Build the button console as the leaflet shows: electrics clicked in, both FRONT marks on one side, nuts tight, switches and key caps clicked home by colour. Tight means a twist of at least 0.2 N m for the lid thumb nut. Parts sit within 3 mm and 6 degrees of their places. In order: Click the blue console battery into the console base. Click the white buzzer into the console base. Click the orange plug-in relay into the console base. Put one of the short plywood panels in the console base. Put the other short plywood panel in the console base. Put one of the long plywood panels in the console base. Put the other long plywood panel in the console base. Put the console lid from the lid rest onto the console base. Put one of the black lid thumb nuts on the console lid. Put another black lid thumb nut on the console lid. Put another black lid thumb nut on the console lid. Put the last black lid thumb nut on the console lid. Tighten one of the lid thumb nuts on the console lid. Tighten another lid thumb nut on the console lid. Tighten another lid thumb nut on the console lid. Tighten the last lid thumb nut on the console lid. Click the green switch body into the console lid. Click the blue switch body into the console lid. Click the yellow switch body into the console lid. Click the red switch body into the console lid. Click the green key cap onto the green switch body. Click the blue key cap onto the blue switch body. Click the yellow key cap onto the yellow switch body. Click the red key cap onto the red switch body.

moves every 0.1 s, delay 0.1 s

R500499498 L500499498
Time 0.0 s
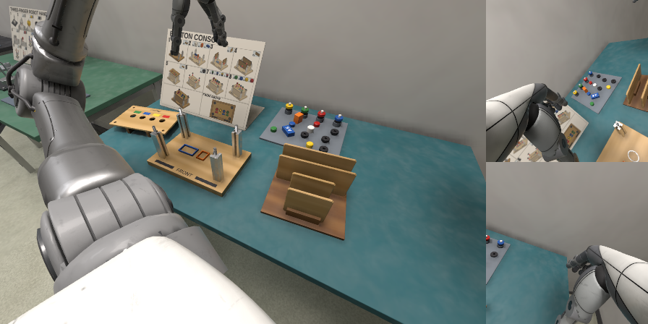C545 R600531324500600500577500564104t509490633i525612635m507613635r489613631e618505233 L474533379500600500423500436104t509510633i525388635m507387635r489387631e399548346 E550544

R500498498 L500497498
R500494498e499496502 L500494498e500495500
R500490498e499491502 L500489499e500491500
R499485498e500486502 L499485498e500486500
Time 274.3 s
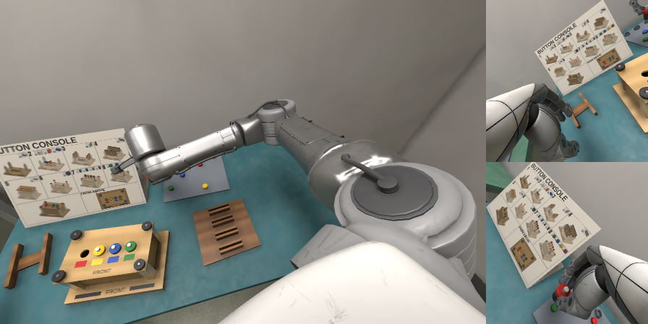C547 R415631353500600500435500576020t515530634i526566636m507567635r489547560e518581359 L340629267500600500539500408044t514480634i525420635m506419635r490457571e364576156 E462547

R472489442t502526492e453504483
R472489442500501500500t502526491e451504480
R473490442500501500500t502526491e450503476
R472491442500501500500t502526491e450503472
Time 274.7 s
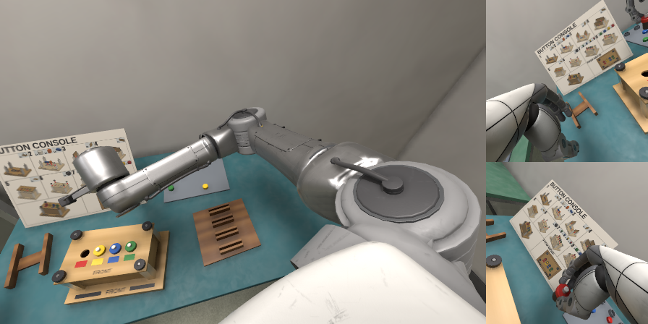C547 R403627329500600500437500577020t515530634i526566636m507567635r489547560e499583351 L341629267500600500539500408044t514480634i525420635m506419635r490457571e364576156 E462547

R472494442500501500500t502526492e451503468
R473499443500501500500t502525492e454504465
R477508450t502525492e462506466
R481515459t502526492
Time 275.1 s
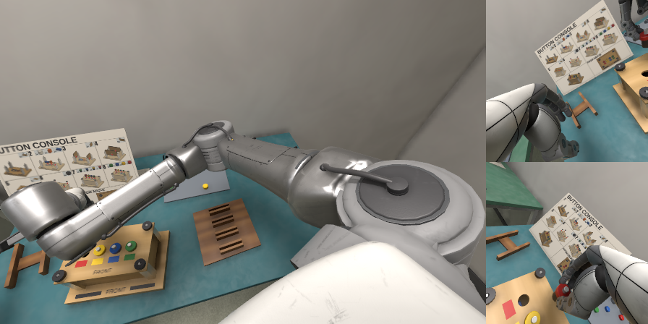C547 R391628306500600500438500578020t515530634i526566636m507567635r489547560e481584337 L341629267500600500539500408044t514480634i525420635m506419635r490457571e365576156 E462547

R489520474t502526492
R496519488t502525492m500491497
R500512496t502526492
R501504499t502526491i497483493
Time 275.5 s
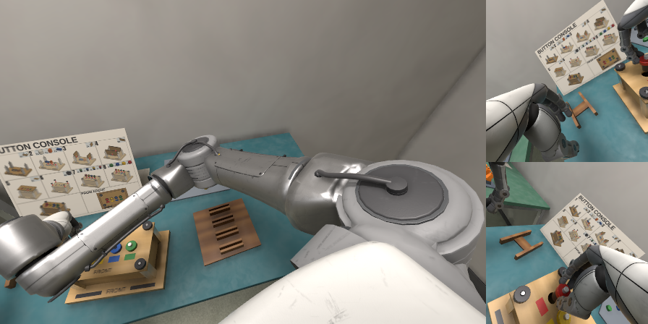C547 R388635299500600500438500578021t515530634i526566636m507567635r489547560e477588331 L341629267500600500539500408044t514480634i525420635m506419635r490457571e365576156 E462547

Rt502526491
R502499500500501500500t502526491
Rt502526492
Rt502525492
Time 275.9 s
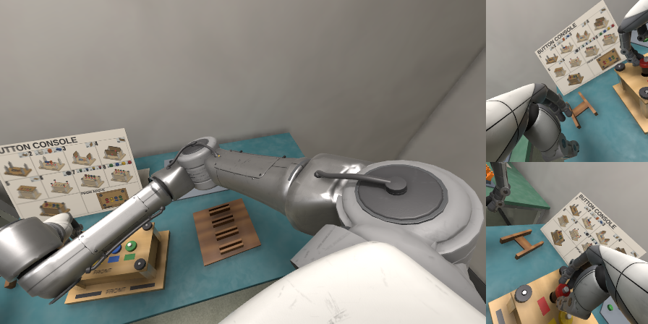C547 R388635299500600500438500579020t515530634i526565636m507567635r489547560e476589331 L341629267500600500539500408044t514480634i525420635m506419635r490457571e365576156 E462547

Rt502525492
Rt502526492
Rt502526492
R502499501t502526492
Rt502526491
Rt502526491
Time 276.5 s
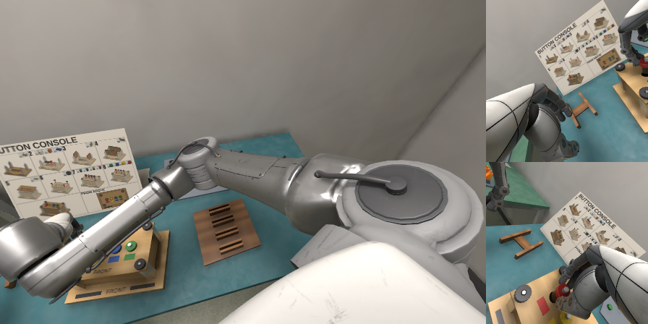C547 R388635299500600500439500579020t515529634i526565636m507567635r489547560e477589331 L341629267500600500539500408044t514480634i525420635m506419635r490457571e365576156 E462547

Rt502526491
Rt502526491
R501500499t502526491
R501502499t502526491
R501504500t502525492
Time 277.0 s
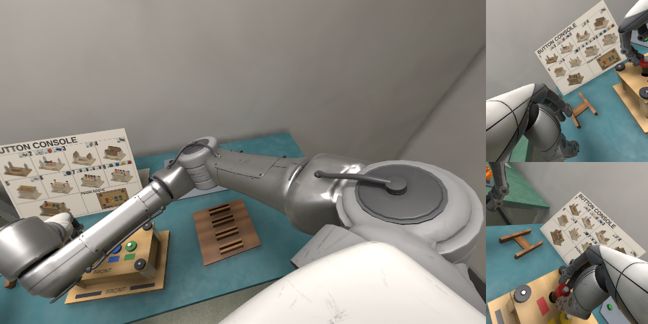C547 R388636299500600500439500579020t515530634i526565636m507567635r489547560e477589331 L341629267500600500539500408044t514480634i525420635m506419635r490457571e365576156 E462547

R501504500t502525492
R501504500t503526491
R501504500t503526491
R501504500t503526491
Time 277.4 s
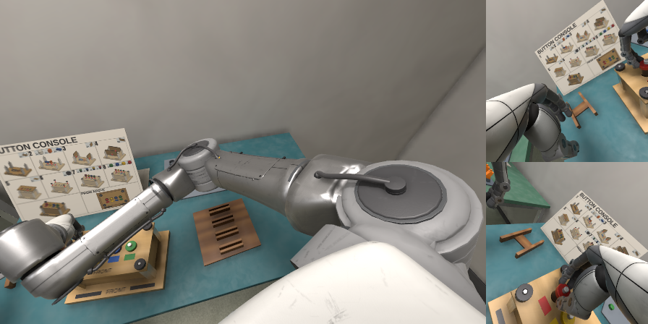C547 R387638299500600500439500579020t515529634i526565636m507567635r489547560e477590330 L341629267500600500539500408044t514480634i525420635m506419635r490457571e365576156 E462547

R502504500t503526491
R502505500t503525492
R502505500t503525492
R501504499t503525492
